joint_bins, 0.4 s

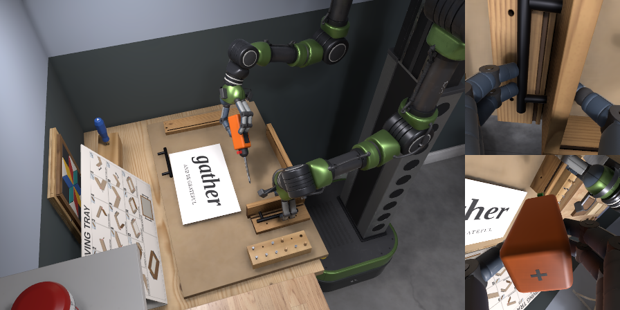R joints -11 -1 111 11 -79 -99, 505 -9 1060, 11 80 -59, -59 53 61, 33, tips 0 -26 144, 12 26 145, -12 24 146. L joints 8 -6 98 39 -96 86, 424 201 900, 1 1 -100, 2 -100 -1, 45, tips 0 30 144, 12 -32 146, -12 -32 146. Torso joints 784. Base. Camera 734 798 1951, -16 -62 -77, -96 28 -3

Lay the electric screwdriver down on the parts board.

134 97 142 134 184 77 37 128 128 128 128 128 128 128 128 129 128 128 128 128 128 128 61 128 129 128 128 128 128 128 128 128 128 128 128 128
